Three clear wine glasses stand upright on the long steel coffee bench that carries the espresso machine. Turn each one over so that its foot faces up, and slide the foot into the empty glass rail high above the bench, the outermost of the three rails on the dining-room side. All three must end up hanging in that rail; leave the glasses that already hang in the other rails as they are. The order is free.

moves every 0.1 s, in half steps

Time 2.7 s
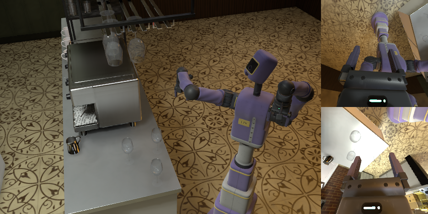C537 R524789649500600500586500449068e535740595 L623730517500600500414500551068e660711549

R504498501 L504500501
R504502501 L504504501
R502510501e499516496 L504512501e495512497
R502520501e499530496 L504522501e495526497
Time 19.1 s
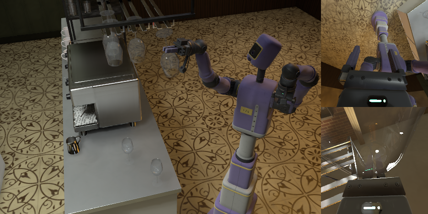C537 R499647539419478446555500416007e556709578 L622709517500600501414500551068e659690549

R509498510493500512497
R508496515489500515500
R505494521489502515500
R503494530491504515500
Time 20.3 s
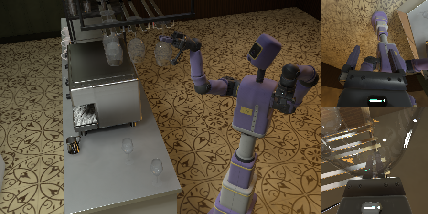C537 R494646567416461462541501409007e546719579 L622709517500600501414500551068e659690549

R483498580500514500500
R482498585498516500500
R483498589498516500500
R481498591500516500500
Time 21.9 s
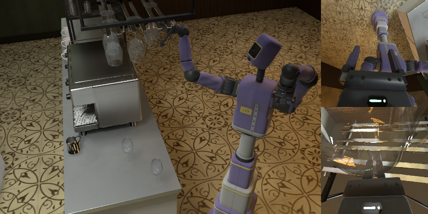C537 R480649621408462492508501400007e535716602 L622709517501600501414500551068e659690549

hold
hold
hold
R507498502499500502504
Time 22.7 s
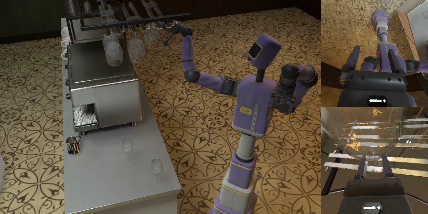C537 R486649622408461493507500400041e535716601 L622709517501600501414500551068e659690549

R563498505
R561498504500500500504
R547498505
R528498503
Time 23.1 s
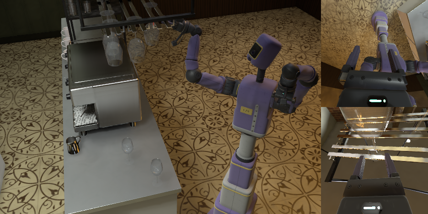C537 R496649623408461493507500400048e537715599 L622709517500600501414500551068e659690549

R515498502
hold
hold
hold
hold
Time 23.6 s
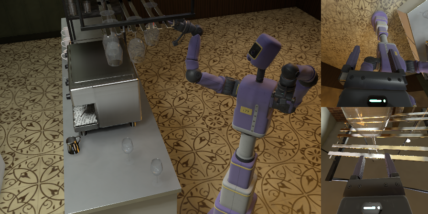C537 R497649623408461493507500400048e537715599 L622709517501600501414500551068e659690549

hold
R506496500
R508496500
hold
hold
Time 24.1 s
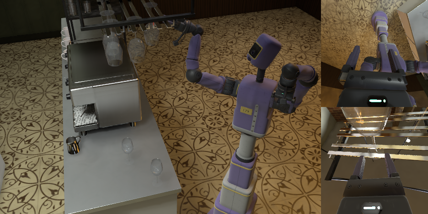C537 R498648623408461493507500400048e537714599 L622709517501600501414500551068e659690549

hold
L504502501
R505506503e501508498 L504508501e495510495
R504516501e500520498 L507516502e495520495
R504524501e498530500 L507526502e495530497
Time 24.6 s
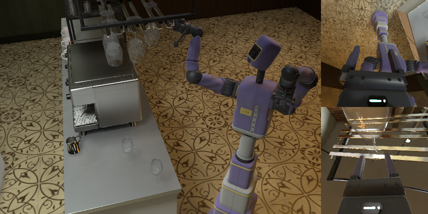C537 R497651623408461493507500400048e537716598 L622712517501600501414500551068e659692548

R504534501e498538500 L504536501e495538497
R504542501e496546499 L504544501e497542495
R504548501e493552498 L504550501e503544495
R506546500e494550500 L504548501e501542496
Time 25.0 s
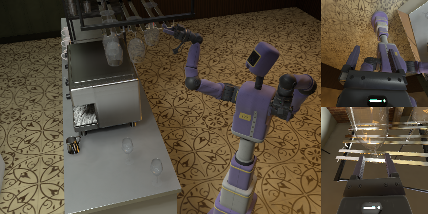C537 R497661623408461493507500400048e536726599 L622723516500600501414500551068e660701548

R507540502e498544499 L505542503e497542497
R505540503e498544499 L505542503e497542497
R504538501e498544499 L505540503e495542495
R504538501e498542499 L504538501e493542496
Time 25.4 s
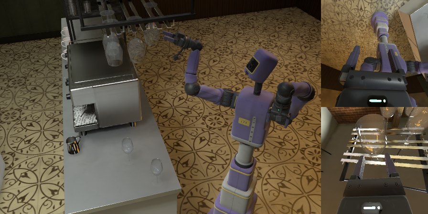C537 R497671623408461493507500400048e536736599 L622732517500600501414500551068e661710548

R504540501e498544499 L504540501e495542495
R504542501e498546499 L504544501e497542495
R504538501e500542498 L504540501e495542495
R504538501e500542498 L504540501e495542495
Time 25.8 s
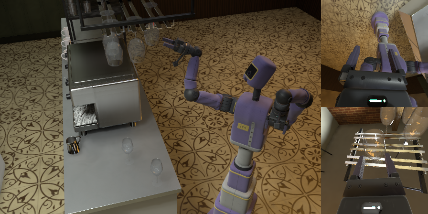C537 R497680623408461493507500400048e535745599 L622741516501600501414500551068e661719548

R504540501e498544499 L505542503e497542495
R504538501e498542499 L505540503e495542495
R504538501e500542498 L504538501e493542496
R504542501e498544499 L504542501e497542495
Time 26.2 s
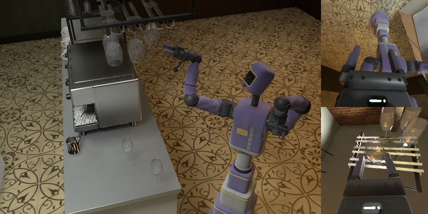C537 R497689622408461493507500400048e535754599 L622750516501600501414500551068e661728548

R504540501e498544499 L504542501e497542495
R504538501e498542499 L504542501e497542495
R507538502e498542499 L504540501e497542495
R507536502e498540499 L505538503e495540495
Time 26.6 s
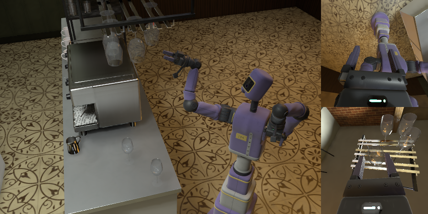C537 R497698622408461493507500400048e535763599 L622759516501600501414500551068e661737547

R505538503e498542499 L505538503e495542495
R504538501e498542499 L504540501e495542495
R504532501e500536500 L502534501e491542496
R505524503e502528501 L503524503e489536497
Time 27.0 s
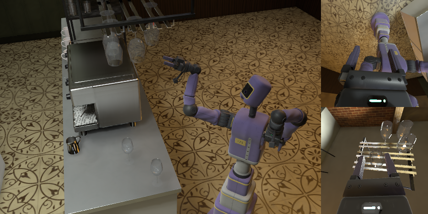C537 R497706623408461493507500400048e534772599 L622767517501600501414500551068e661746547

R505514503e500520502 L505516503e491524496
hold
hold
hold
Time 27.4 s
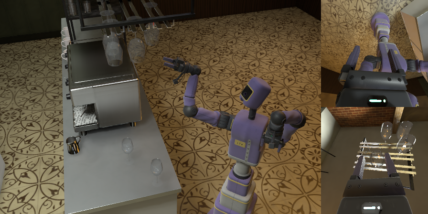C537 R498707623408461493507500400048e535774600 L622769517501600501414500551068e660749547

R504500501
hold
R504502501
R501512496506502500500
R498526490516506498500
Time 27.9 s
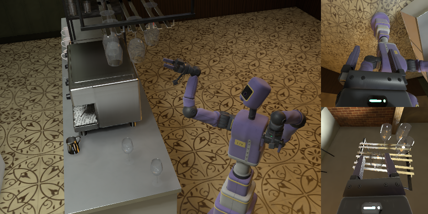C537 R497710622408462493506504400048e534775600 L622769517500600501414500551068e660749547

R491552480528512495500
R483576471537518493500
R477594465549520492500
R475608459557522490500
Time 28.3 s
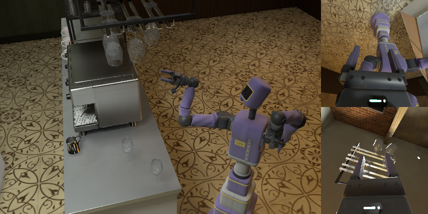C537 R492728615405468495493535407048e528791600 L622769517500600501414500551068e660749547

R475614457559522488500
R475614457561520487500e499610513
R475614457561520487500
R472616455560518485500
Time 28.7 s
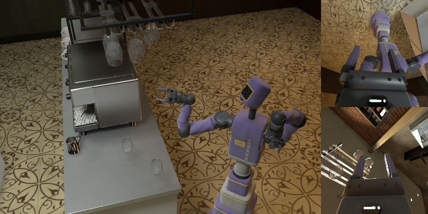C537 R486753605402478498485574434048e527816604 L622769517500600501414500551068e661749547

R472616453560516483500
R472616455562514485500
R475616457562512485500
R477616458562512485500
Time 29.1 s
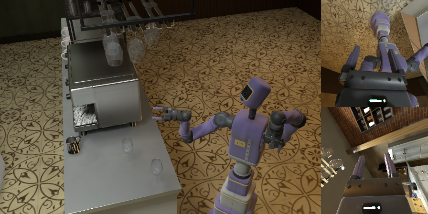C537 R480779595401489501489597477048e534835611 L622769517501600501414500551068e661749547

R488616462562510483500
R502616467562508483500
R518616475562506483500
R534616481562504483500
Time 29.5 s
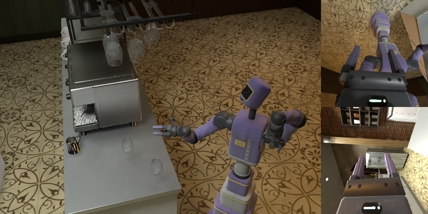C537 R481805588400500505501597524048e542845620 L622769517501600501414500551068e661749547

R546614485560502483500
R550614486559502481500
R550616487561500481500
R550616487561498481500
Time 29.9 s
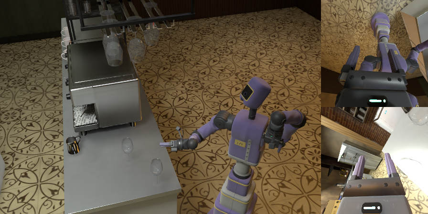C537 R492831585401510508513574566048e552851629 L622769517501600501414500551068e661749547

R551616489559496479500
R549614488557496480500
R539610490551494483500
R527606493546494487500
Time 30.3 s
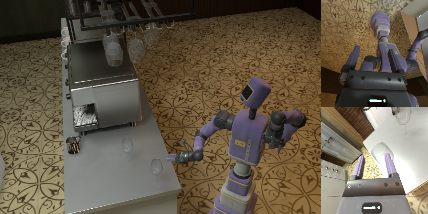C537 R501856583402519510517539590048e558854633 L622769517501600501414500551068e660749547

R514602499539494490500
R504600501531494492500
R498598500527494493500
R498594500526494496500
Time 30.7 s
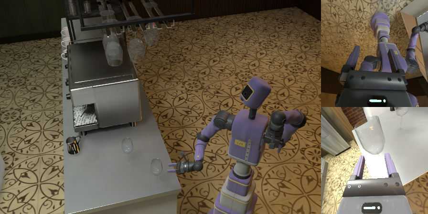C537 R501879583403521511515515598048e561856631 L622769517500600501414500551068e660749547

R499582502524494496500
R499570502520496497500
R499550502514496497500
R500530502508498498500
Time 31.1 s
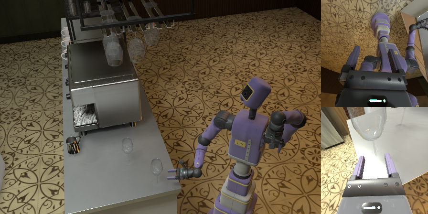C537 R500893583403521511511501599048e562858626 L622769517500600501414500551068e661749547

R502514501504500499500
hold
hold
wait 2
R498498500
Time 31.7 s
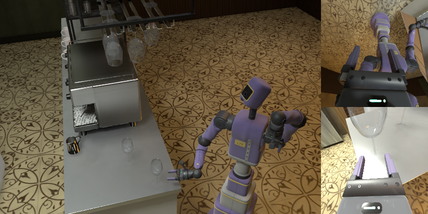C537 R500894583403521511512500599048e562858625 L622769517500600501414500551068e661749547

R496498501
hold
hold
R492500502500500500497
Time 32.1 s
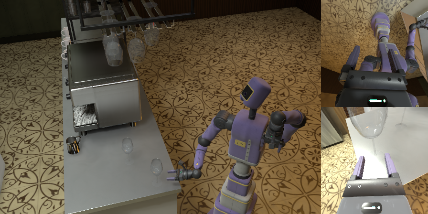C537 R499894583403521511512500599048e562858624 L622769517500600501414500551068e661749547

R480502503500500500493
R462506505
R448508507500498500493
R442510506
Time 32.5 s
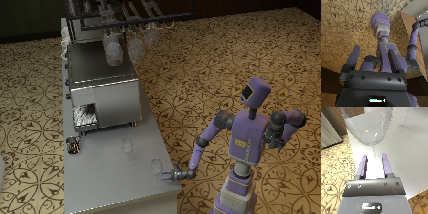C537 R489896584403521511511500599034e558857622 L622769517500600501414500551068e660749547

R444510506500498500494
R454508505
R466504504
R480502503
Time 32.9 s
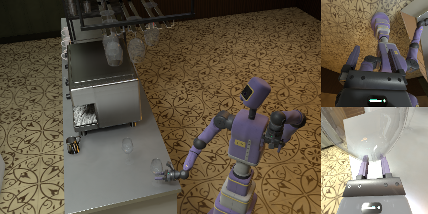C537 R479898585403521510510500599028e554855616 L622769517500600501414500551068e661749547

R492500502500500498472
hold
hold
hold
R502496501500500502500
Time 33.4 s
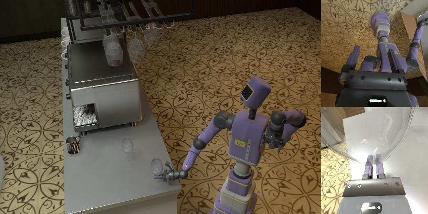C537 R479898585403522510510500599008e553855615 L622769517500600501414500551068e661749547

R502488501500500506500
R504474501499500513500
R508454498499500523500
R511434495498500532500
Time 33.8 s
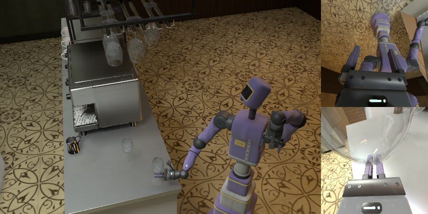C537 R479893584401512510510501599008e553855617 L622769517501600501414500551068e661749547

R513414486484498537500
R513398478470494536500
R515386469452488530500
R516380463440484523500
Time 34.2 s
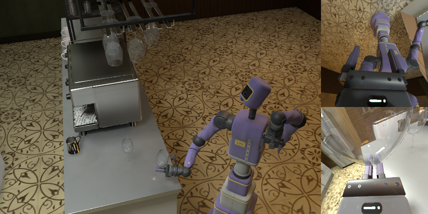C537 R482872580401489506503525597008e552853622 L622769517501600501414500551068e661749547

R516376463436482516500
R514374466434482510500
R515372469434480506500
R516372471435480504500
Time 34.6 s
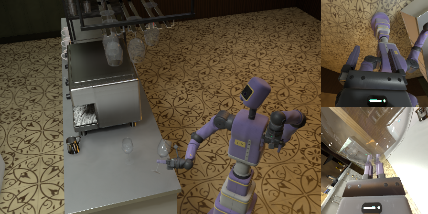C537 R485845572401483500488568572008e550851625 L622769517501600501414500551068e661749547

R516374473437482503500
R518372473438482501500
R518372473438482499500e477490450
R516374473438482499500e474484436
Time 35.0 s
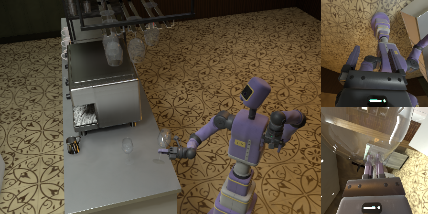C537 R488818566402483495482594530008e546849618 L622769517501600501414500551068e661749547

R516376471438482499500e477480423
R518376473438482499500
R518374473437480497500
R518374475437480497500
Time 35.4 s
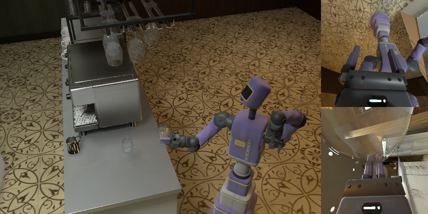C537 R490791559402482490484597480008e542843599 L622769517501600501414500551068e661749547

R518374475439480496500
R518374473439480495500
R518374475438482493500
R518374475438482493500
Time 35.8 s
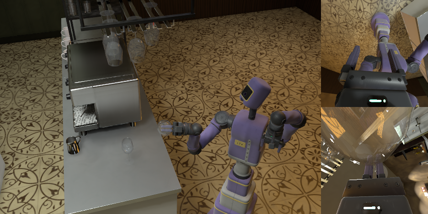C537 R493763553403481485495577436008e541825577 L622769517501600501414500551068e661749547

R518376475438480493500
R518376475438480493500
R518376475440480490500
R517378475442480490500
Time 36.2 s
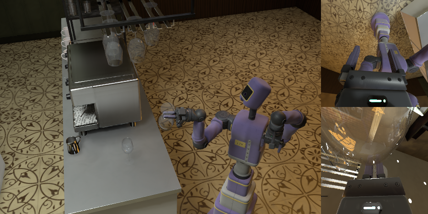C537 R497736547404480480511539409008e548800566 L622769517501600501414500551068e661749547

R515390478446482491500
R514406482452486491500
R511434487468490494500
R507460494481492497500
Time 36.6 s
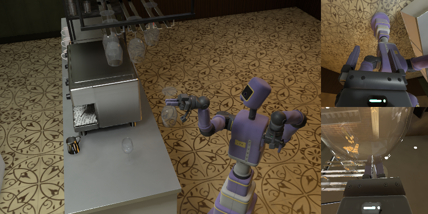C537 R500715542405479476523504403008e555778567 L623769517500600501414500551068e661749547

R502482500491496498500
hold
hold
hold
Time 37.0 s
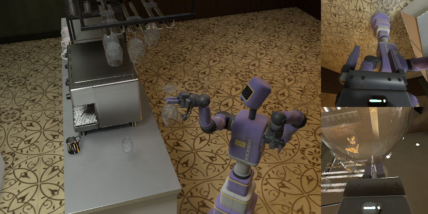C537 R500713542405479475525501403008e556776568 L622769516500600501414500551068e661749547

R501500504
hold
R503498503 L503496503
R503490503e499490504 L503490503e492494494
R503482503e499480504 L501484504e493486496
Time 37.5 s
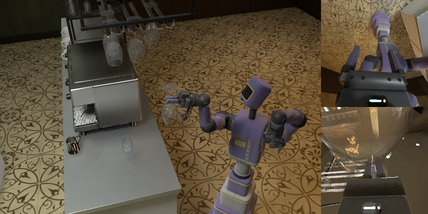C537 R500712542405479475525501403008e556775569 L623767517500600501414500551068e661749547

R501474506e499474502 L501476504e493476496
R501466506498500500500e500466502 L503466503e493468496
R503458503e501458504 L503458503e491462496
R503452503e504450507 L503454503e487460497
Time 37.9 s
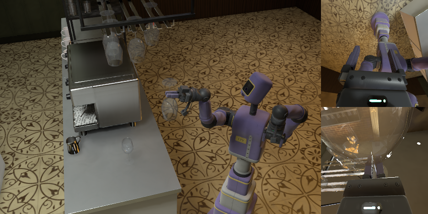C537 R500703542405479476525500403008e556767569 L623759517500600501414500551068e660741548

R503450503e505444511 L502450501e479456507
R503456503e504452507 L500454502e484458504
R501458504e503456503 L501458504e489460499
R503458503e503456503 L503460503e491460498
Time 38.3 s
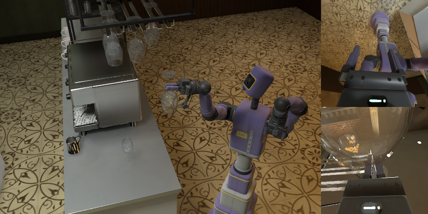C537 R500693542405479476525500403008e557756571 L623749517500600501414500551068e658732549

R503460503e500460502 L502462501e494464493
R503460503e500458502 L502462501e494462493
R503458503e501456504 L503458503e491460498
R503460505e500458502 L501458504e493462496
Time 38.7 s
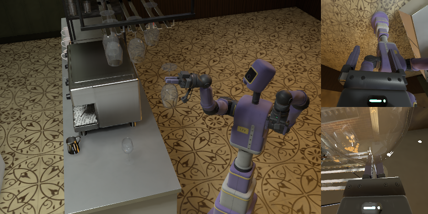C537 R500684542405479476525500403008e557747572 L623740517500600501414500551068e658723550

R503458505e501458504 L501458504e493462496
R503456503e501454506 L503458503e489460499
R503460503e501456504 L503460503e491462498
R503462503e500460502 L503462503e492464494
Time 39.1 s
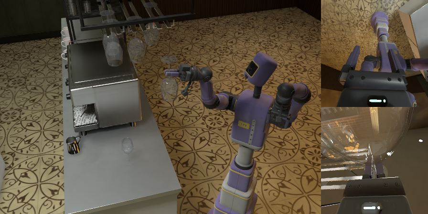C537 R500675542405479476525500403008e558737572 L623731517500600501414500551068e658713550

R503462503e500462500 L502462501e494464491
R503460503e502458501 L502460501e492462494
R503462503e500460502 L503462503e494464493
R503460503e500458502 L503462503e493464496
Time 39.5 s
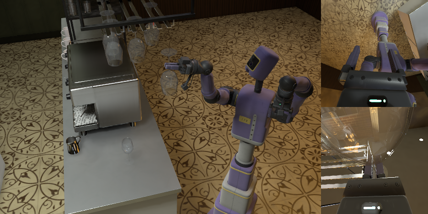C537 R499667542405479476525500403008e558729572 L623722517500600501414500551068e658705550

R503458503e503456503 L503460503e489462497
R503460505e502458501 L501458504e489462497
R503462505e500460500 L501460504e494464493
R503460503e500458502 L503462503e494462493
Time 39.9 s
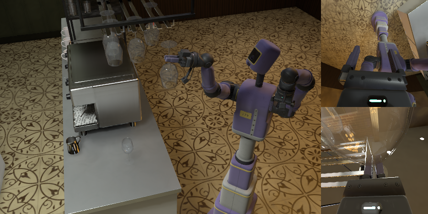C537 R499658542405479476525500403008e558720573 L622713517500600501414500551068e657696550

R503460503e500458502 L503460503e492462494
R503460503e500458502 L503460503e492462494
R503462503e500460502 L503462503e494464491
R503462505e500460502 L503462503e494464493
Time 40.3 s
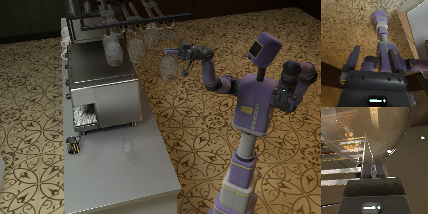C537 R499649541405479476525500403008e558711573 L622704517500600501414500551068e658687550

R503464505e498464500 L503464503e497466488
R503470505e495472495 L503472503e504468484
R505480503e497482495 L503482503e503474489
R505490503e499490496 L502490501e496488493
